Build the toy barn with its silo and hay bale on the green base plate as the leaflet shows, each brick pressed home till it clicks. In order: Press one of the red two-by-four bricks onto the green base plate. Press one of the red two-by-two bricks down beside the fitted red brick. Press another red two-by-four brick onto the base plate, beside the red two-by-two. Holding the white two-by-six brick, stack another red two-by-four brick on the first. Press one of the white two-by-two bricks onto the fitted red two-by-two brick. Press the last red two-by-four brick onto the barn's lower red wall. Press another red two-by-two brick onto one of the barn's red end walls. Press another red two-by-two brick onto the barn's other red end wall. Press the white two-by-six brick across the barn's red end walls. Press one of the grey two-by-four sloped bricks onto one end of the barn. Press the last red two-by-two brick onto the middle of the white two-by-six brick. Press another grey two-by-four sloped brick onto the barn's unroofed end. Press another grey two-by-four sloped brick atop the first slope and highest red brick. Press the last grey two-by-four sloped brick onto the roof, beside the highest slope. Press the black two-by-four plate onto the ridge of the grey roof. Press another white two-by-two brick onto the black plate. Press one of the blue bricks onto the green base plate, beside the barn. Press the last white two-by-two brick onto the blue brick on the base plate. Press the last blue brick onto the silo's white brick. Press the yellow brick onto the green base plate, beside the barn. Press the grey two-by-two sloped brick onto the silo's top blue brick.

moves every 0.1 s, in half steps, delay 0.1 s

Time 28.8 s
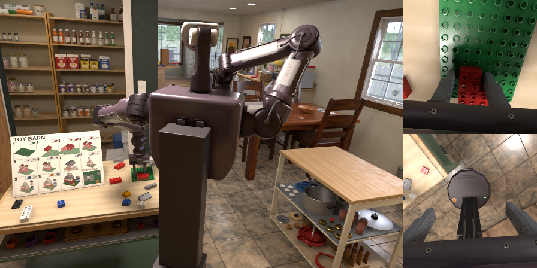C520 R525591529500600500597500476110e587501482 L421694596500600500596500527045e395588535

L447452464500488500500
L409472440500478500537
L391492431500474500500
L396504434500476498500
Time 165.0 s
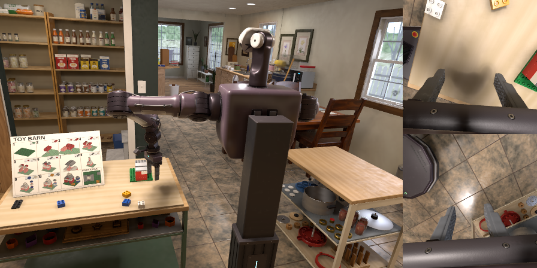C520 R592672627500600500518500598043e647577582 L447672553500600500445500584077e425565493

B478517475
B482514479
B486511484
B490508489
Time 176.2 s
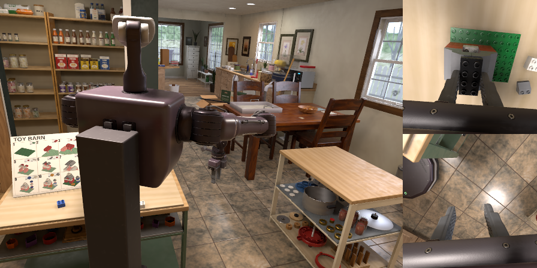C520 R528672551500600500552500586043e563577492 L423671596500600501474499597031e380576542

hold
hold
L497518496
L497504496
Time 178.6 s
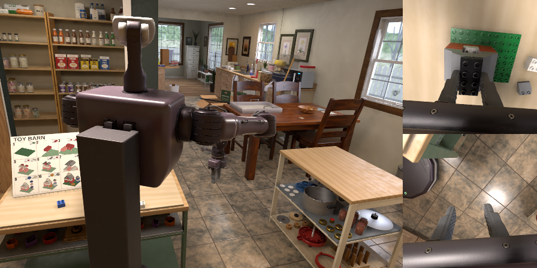C520 R528672551500600500552500586043e563577492 L423671596500600501474499597031e379576542

L497528496
hold
L497524496
hold
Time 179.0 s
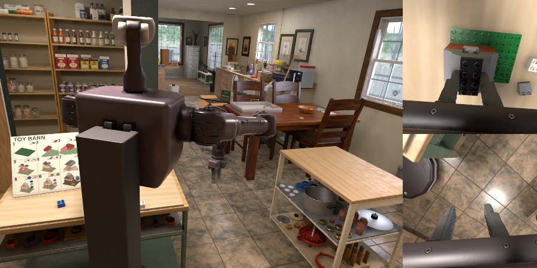C520 R528673551500600500552500586043e563577492 L423672596500600500474500597031e379576542

hold
L497528496
L497530496
L497530496498500500500
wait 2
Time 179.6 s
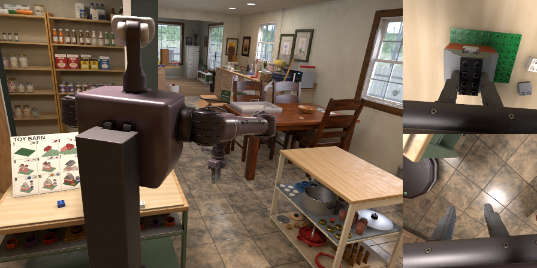C520 R528672551500600500552500586043e563577492 L423672596500600500474500597031e380577542

L497516496
L497502496500500500513
L499500496
hold
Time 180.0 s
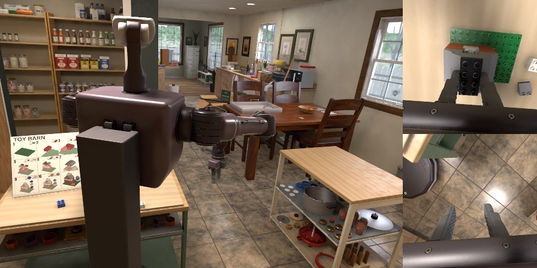C520 R528673552500600500552500586043e563577492 L423672596500600500474500597031e379576542

hold
hold
hold
L497494496
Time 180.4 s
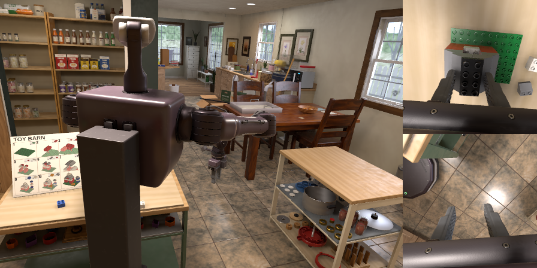C520 R528672551500600500552500586043e564577492 L423672596500600500474500597044e378576542

L497474496e505482503
L500454490e499464504
L509452458e484454501
L516466422500500500506e468464493
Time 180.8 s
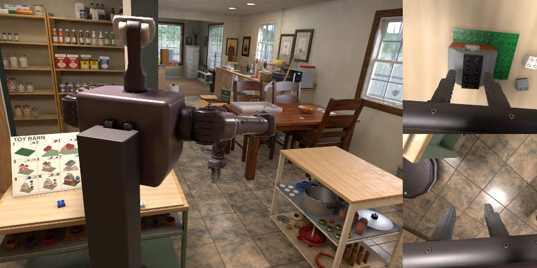C520 R528673551500600500552500586043e563577492 L424664592500600501474499597044e375569542

L518496400498498500500e470490491
L521524391
L523538391
L523540393
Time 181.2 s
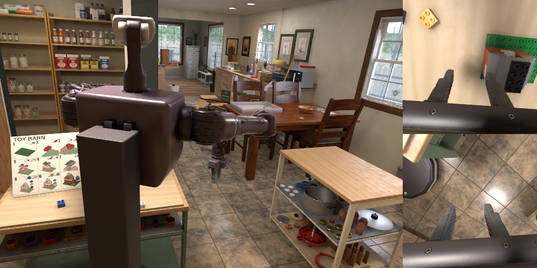C520 R528672551500600500552500586043e563577492 L428668569500600500473500596050e367570539

L523542393
L523542393500498500500e504528499
L523540393e511526502
L521540391e517532503
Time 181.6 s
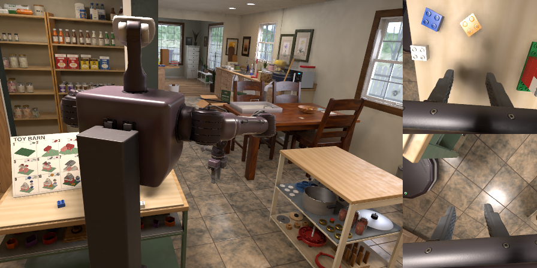C520 R528673551500600500552500586043e563577492 L434677546500600500472500596050e367576538

L522542397e523536504
L519542408e527538504
L513538433e522534500
L508532460500498500500e516526499
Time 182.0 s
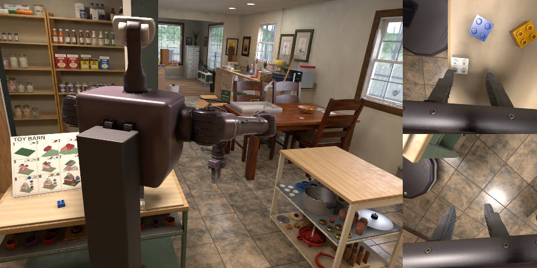C520 R528673551500600500552500586043e563577492 L438686526500600500472500596050e373584538

L503518481e508512501
L499506494
hold
hold
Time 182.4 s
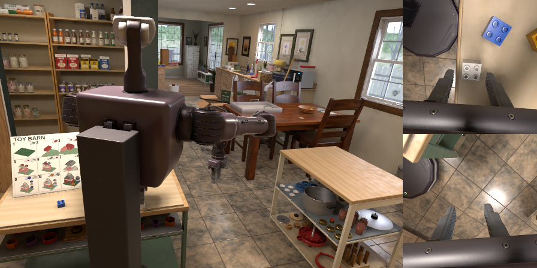C520 R528673551500600500552500586043e563577492 L438689524500600500471500596050e374586538

hold
hold
hold
L496500499
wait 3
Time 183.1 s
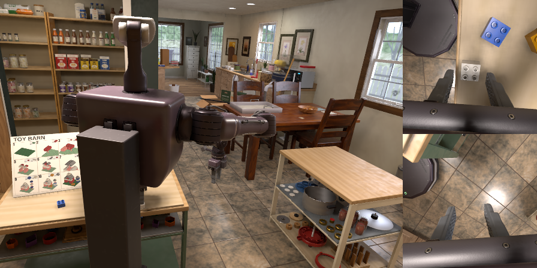C520 R528673551500600500552500586043e563577492 L438689524500600500471500596050e373586538

L500514500
L500530500500502498500
L498530498
L498524498500500500460
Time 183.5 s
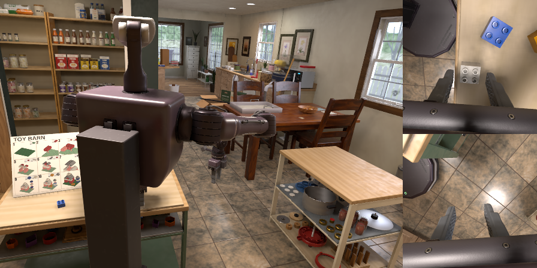C520 R528673551500600500552500586043e563577492 L438693524500600500472500596050e374588538

L500512500500500500460
L500502498500500500460
hold
hold
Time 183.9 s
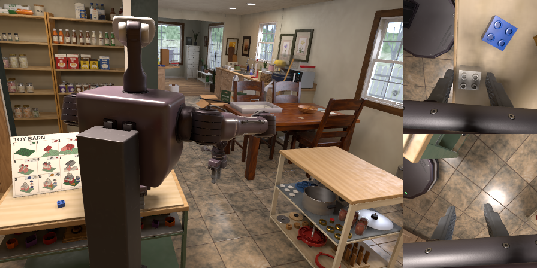C520 R528673551500600500552500586043e563577492 L438696525500600500472500596050e374589537

L498500498500500500460
L498500498500500500469
hold
L500496498
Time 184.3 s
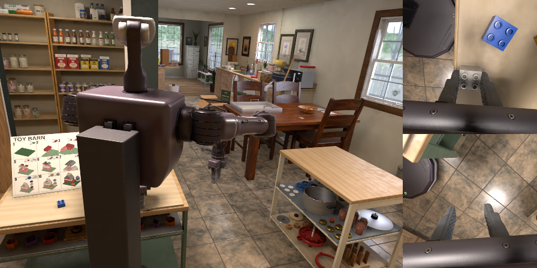C520 R528673551500600500552500586043e563577492 L438696525500600500472500596031e374589537

L500476498
L499452504
L492432528
L487426555e477446506
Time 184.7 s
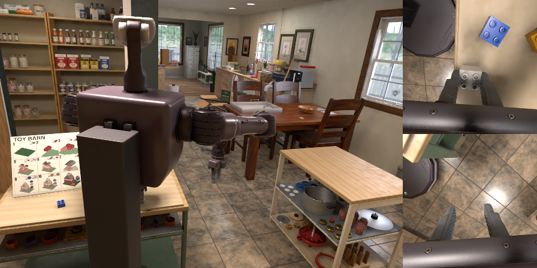C520 R528673551500600500552500586043e563577492 L437686527500600500472500596031e371584538

L481436582
L477452597500502500500
L477462605
L477468607
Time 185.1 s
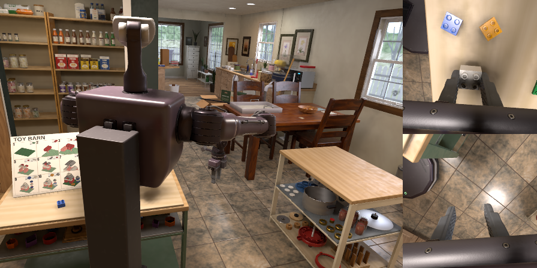C520 R528673551500600500552500586043e563577492 L433675548500600499473501596031e366575538

L477470607e509476507
L477470605502502502500e516474510
L477468607e527478514
L477468605
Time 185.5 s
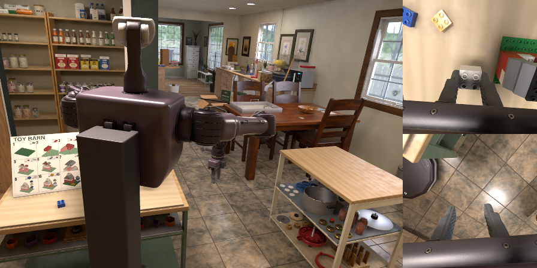C520 R528673551500600500552500586043e563578492 L427668573500600500474500597031e368570539

L478472603
L479480595
L485492569
L490504540502502500500
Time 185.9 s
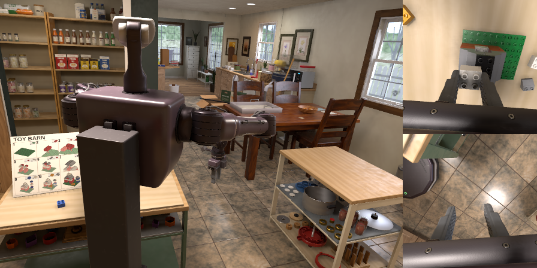C520 R528673551500600500552500586043e563577492 L423664593500600500474500596031e376568542

L495506517
hold
hold
hold
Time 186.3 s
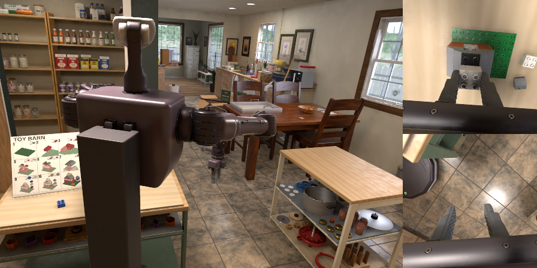C520 R528673551500600500552500586043e564577492 L423665596500600500475500597031e378569542

L499500496
L501500496
L501500494
hold
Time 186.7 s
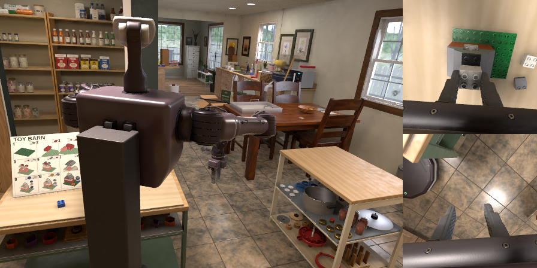C520 R528673551500600500552500586043e564577492 L423665596500600500475500597031e377569542

hold
hold
L500502500
L500506502
L500506500
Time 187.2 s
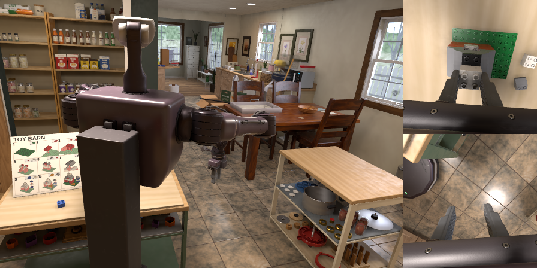C520 R528673551500600500552500586043e564577492 L423666596500600500475500597031e378569543

L499506496
L499504496
L499502496
L500502498
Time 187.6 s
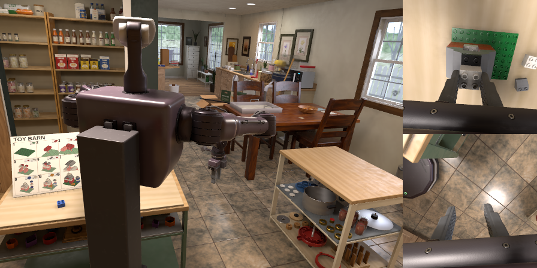C520 R528673551500600500552500586043e564577492 L423667596500600500475500597031e378570543

L500506498
L500510498
L500514498500500500500
L500518498
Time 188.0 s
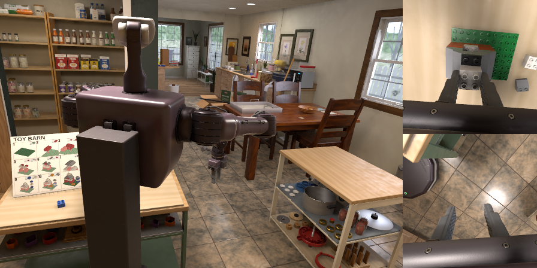C520 R528672551500600500552500586043e563577492 L423668596500600500474500597031e379571543

L500516498
hold
hold
L497510496
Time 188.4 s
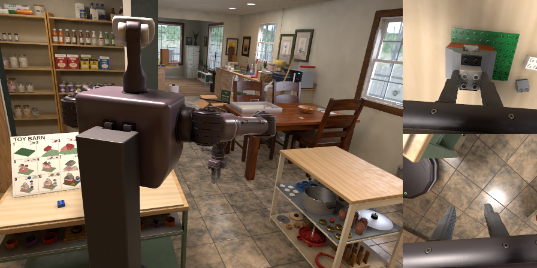C520 R528673551500600500552500586043e563577492 L423668596500600500474500597031e380571543

L497502496500500500514
hold
hold
hold
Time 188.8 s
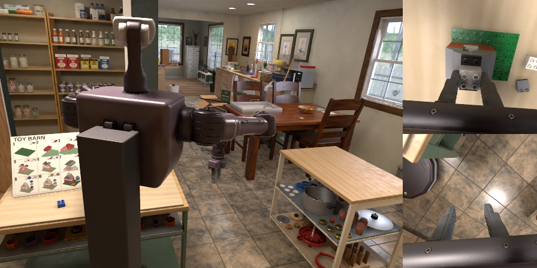C520 R528673551500600500552500586043e563577492 L423669596500600500474500597045e379571543

hold
L499496496
L500492498
L499470496
L492448491500502500500
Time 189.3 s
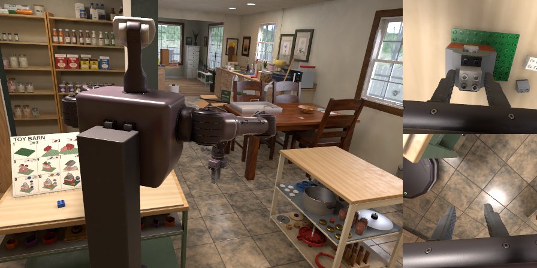C520 R528673551500600500552500586043e564577492 L423668596500600500474500597045e378570543

L466448463500516500500e451464488
L434466434500530500506
L417494416500536500500
L410520411500538500500
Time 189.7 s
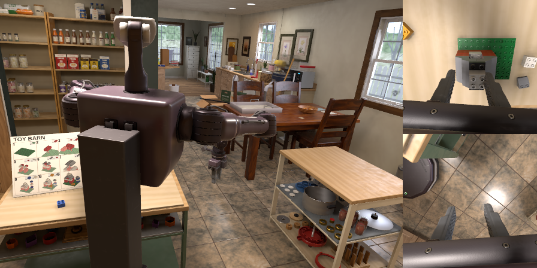C520 R528673551500600500552500586043e564577492 L413659586500600501490499599045e360564535

L413532413498540500500
L415534415498540500500
L417534414500540500500
L417534412500540500500
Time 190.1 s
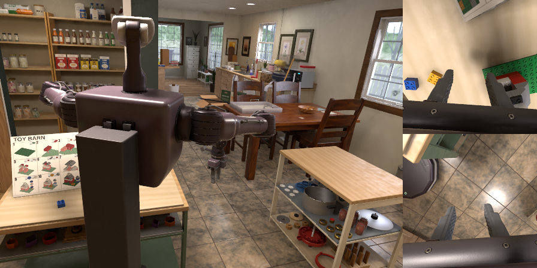C520 R528673551500600500552500586043e563577492 L394666567500600500520500598051e341566520

L415532413500540500500
L414532411500540500500
L415534413500540500500
L417534414500540500500
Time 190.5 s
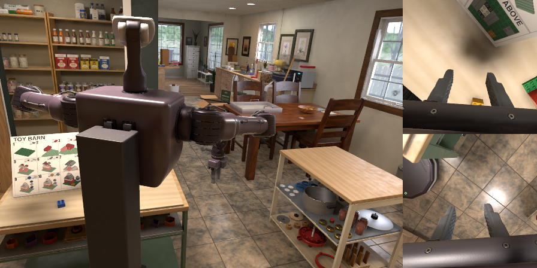C520 R528672551500600500552500586043e563577492 L375674548500600500549500587051e328568498

L417534412500540500500
L417532414500540500500
L418534418500538500500e490496413
L424536421500536502500e494494426
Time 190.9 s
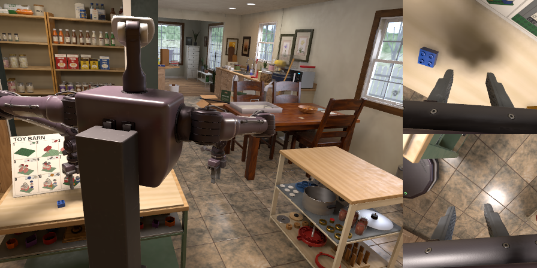C520 R528673551500600500552500586043e563577492 L355681529501600500573500568051e323568476

L446534442500528502500
L468530465500516500500
L488518486500508500500
hold
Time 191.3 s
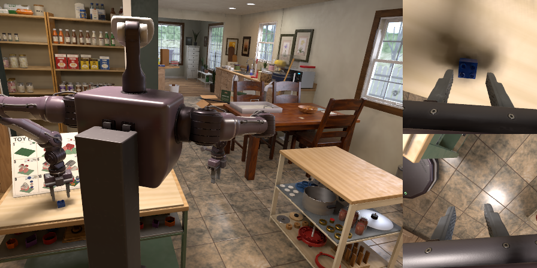C520 R528672551500600500552500586043e563577492 L345689518500600500584500554051e323566470

L502498498
hold
hold
hold
